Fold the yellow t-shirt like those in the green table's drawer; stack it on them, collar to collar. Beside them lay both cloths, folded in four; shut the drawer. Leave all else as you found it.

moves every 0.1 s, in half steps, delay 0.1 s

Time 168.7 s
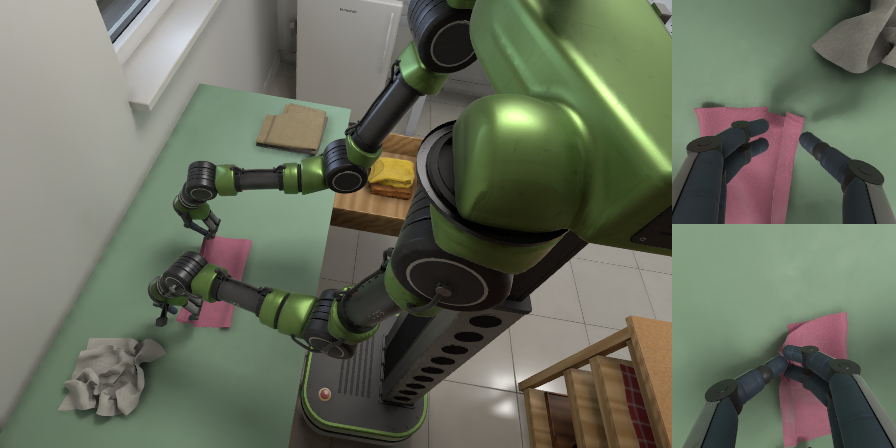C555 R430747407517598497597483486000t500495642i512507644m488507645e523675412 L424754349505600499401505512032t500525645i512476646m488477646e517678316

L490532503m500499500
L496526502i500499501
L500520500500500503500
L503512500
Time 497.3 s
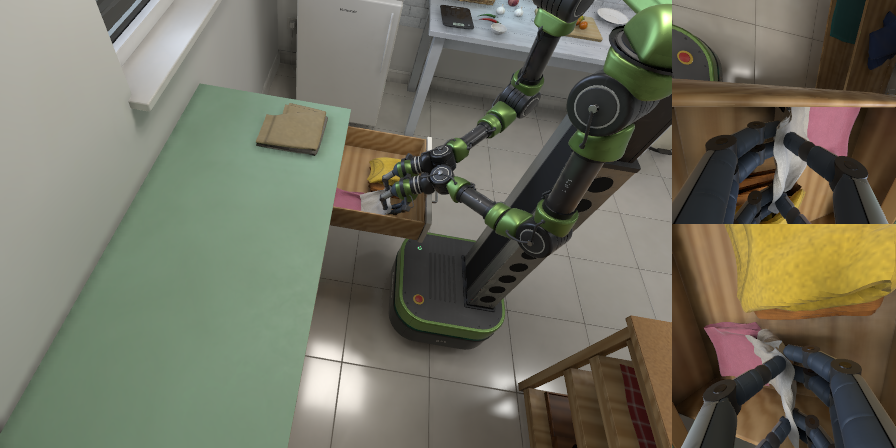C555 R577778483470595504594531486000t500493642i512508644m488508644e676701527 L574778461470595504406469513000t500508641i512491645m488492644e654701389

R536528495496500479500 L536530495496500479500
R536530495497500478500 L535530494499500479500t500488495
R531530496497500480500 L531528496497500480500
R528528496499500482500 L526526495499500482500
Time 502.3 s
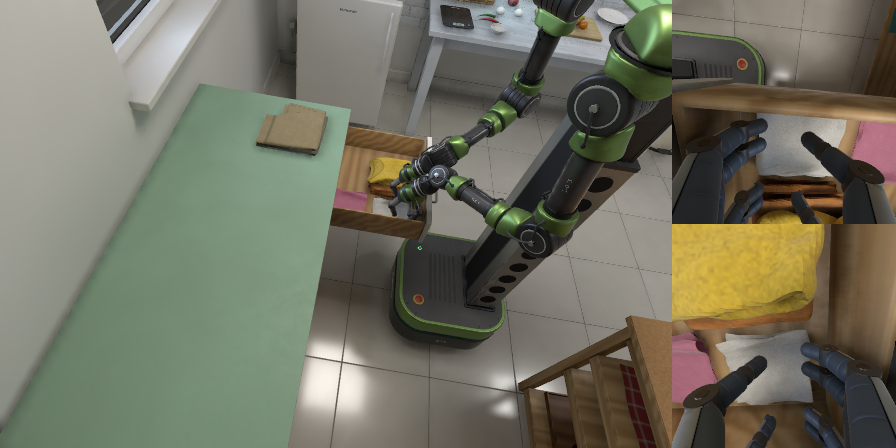C555 R590780481496600500599504486036t500473646i512526647m488526647e677700527 L587780459497600501401497514037t500527646i512474647m488474647e655701389

R497446500 L496446502
R496448502 L494448501500500497500
R494448501 L494448501
R494446501500500497500 L494446501500500497500
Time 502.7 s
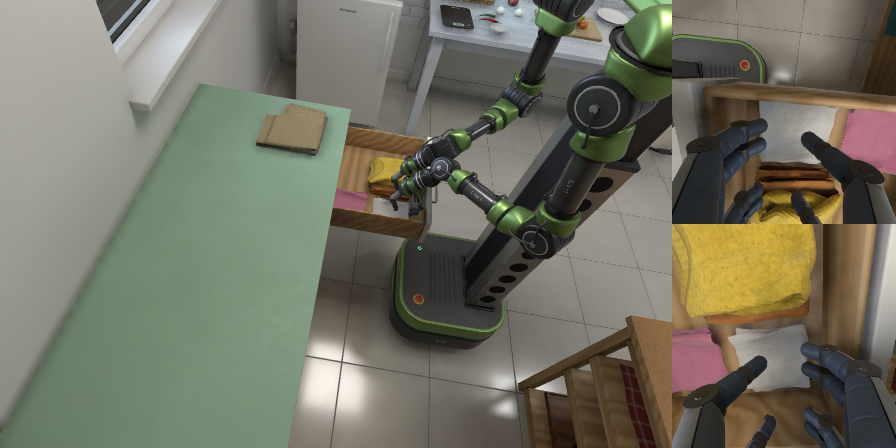C555 R589772482497600500599502486036t500473646i512526647m488526647e678700528 L586772459498600501401498514037t500527646i512474647m488474647e655701388

R494446501 L494446501
R492446501 L492446501500500497500
R492450501 L492450501
R492456501501500498500 L492456501
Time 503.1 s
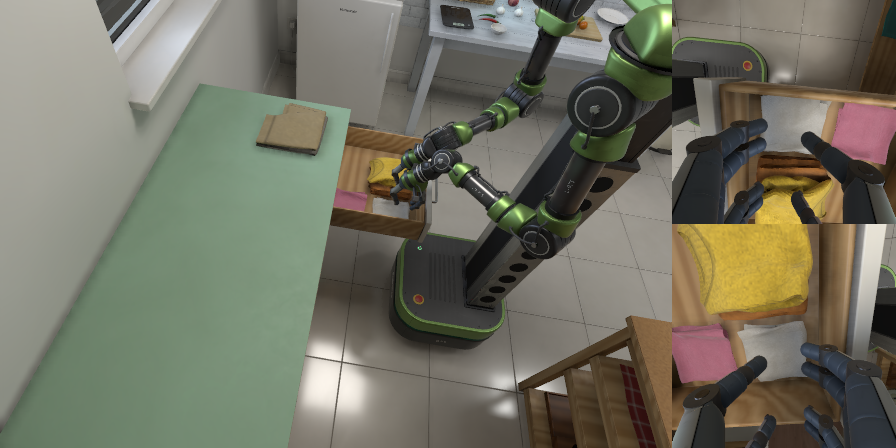C555 R588763482499600500599501486036t500473646i512526647m488526647e678700527 L585763459499600500401499514037t500527646i512474647m488474647e656701389

R494466501 L494466501
R497474500 L497474500498500499500
R500484500
R500490500 L500490500
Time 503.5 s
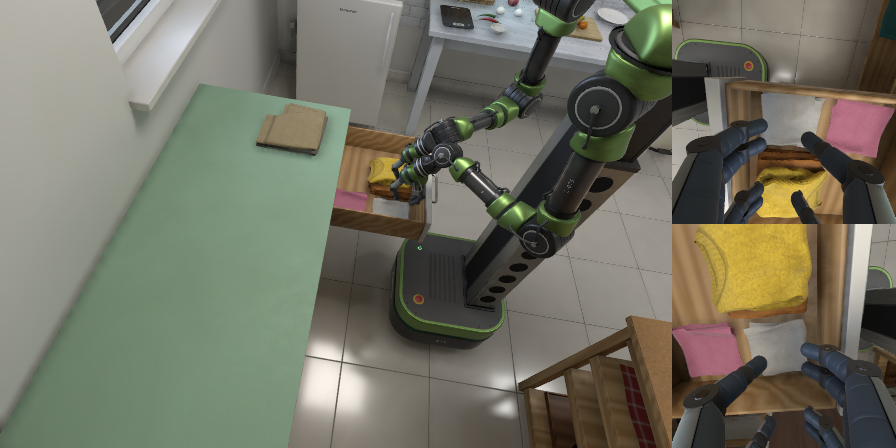C555 R587759482499600500599501486036t500473646i512526647m488526647e677700526 L584759459500600500401500514037t500527646i512474647m488474647e655701389

hold
L500498500
hold
hold
R504498501498506499500t500505500i500495500m500495500 L502490494
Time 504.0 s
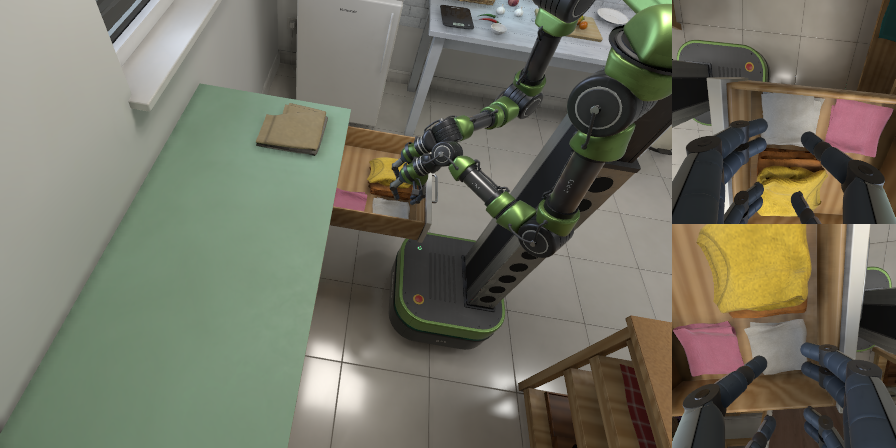C555 R587758482499600500599501486036t500473646i512526647m488526647e677700526 L584758459500600500401500514037t500527646i512474647m488474647e655701390

R508496503498512499500 L500478487500496500500
R515492507497522498500t500505500i500495500m500495500 L498462476500494500500
R520490510497528498500t500505500i500495500m500495500 L496450469500490500500
R524488511494534498500t500505500i500495500m500495500 L497442465500490500500
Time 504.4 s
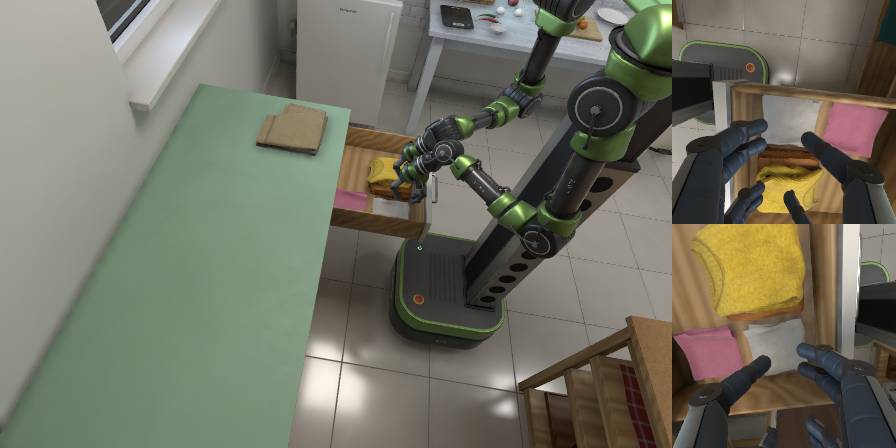C555 R589757483501600499597499476025t500478646i512521647m488521647e678700527 L584754456500600500401500512037t500527646i512474647m488474647e657701389

R526488512494536498500t500505500i500495500m500495500 L496440462500488500500t500503500i500496500m500496500
R526488512494538498500t500505500i500494500m500495500 L494444458500488500500t500512500i500488500m500488500
R526488512497538498500t500505500i500495500m500495500 L493448454500488500500
R526488512497536498500t500505500i500494500m500495500 L491452450500486500500
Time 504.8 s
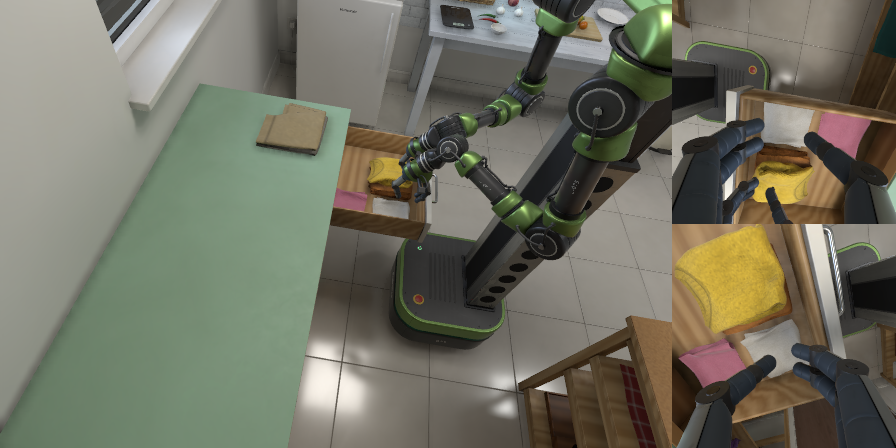C555 R593756485501600495590497457014t500484646i512515647m488515647e679700528 L583745450500600500400500505053t500536646i512466647m488466647e660700388

R529490512495536496500t500505500i500494500m500495500 L489456446500486500500
R529492512495536496500t500505500i500494500m500495500 L487460445500486500500
R529492512495536496500t500505500i500494500m500495500 L487462442499486502500
R529492512497536498500t500505500i500494500m500495500 L485462441499486502500
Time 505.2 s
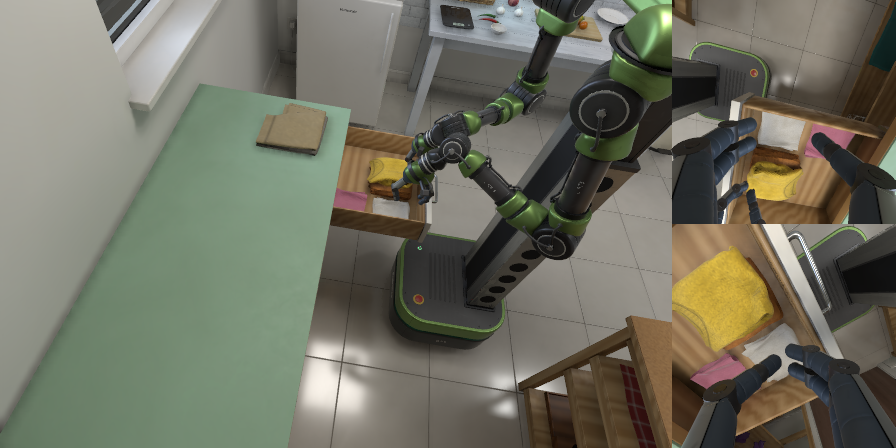C555 R597754486501600492580494440002t500490646i512508647m488510647e681699530 L580738441500600501400500497060t500539646i512462647m488462647e663699388

R529492512497536498500t500505500m500495500 L485464441497486500500
R529494512494536498500t500503499i500497499m500497499 L482464441500486500500
R530494513494536498500t500510495i500492496m500492496 L481466440500488500500
R532498514493536500500t500515492i500488494m500488495 L480466437500488500500
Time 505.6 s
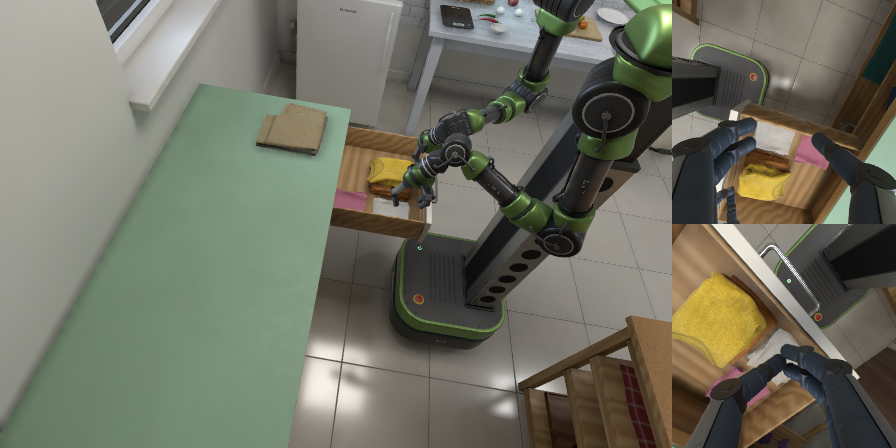C555 R602753488501599489566492426000t500495645i512504646m488505646e683698532 L578732432500600501401500490060t500539646i512462647m488462647e667699391

R535500514492536501500t500517491i500486493m500487494 L480468437498488499500
R539502515492536504500t500509495i500492496m500493497 L481472440497486500500
R542504514492536504500t500502499i500497499m500498499 L483476447499488502500
R543506516492536504500t500500501i500499500m500500501 L486482456499490502500
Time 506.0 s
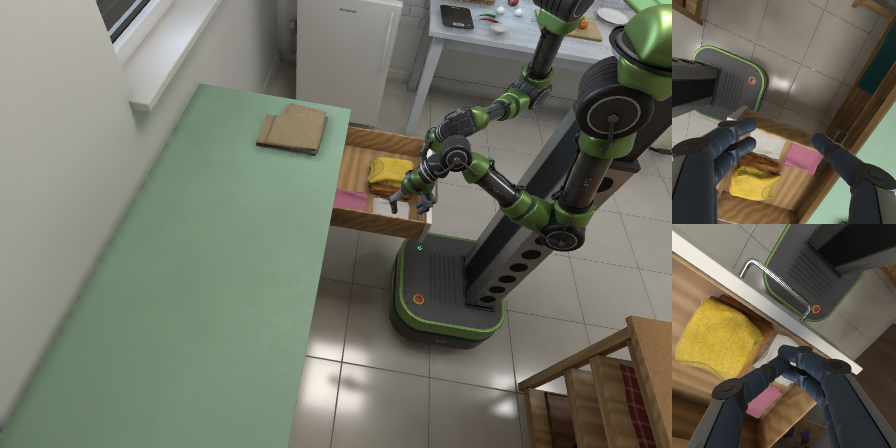C555 R607753491497599485551489414000t500497644i512503646m488503645e687696536 L574728422500600500402500483060t500539646i512462647m488462647e668699395

R545506514489536504500t500500501i500499500 L490486467500494500500
R546508515489536504500t500501500m500500499 L495490481
R545508514489534504500t500500499i500499500m500500499 L499494489
R545508514491534505500
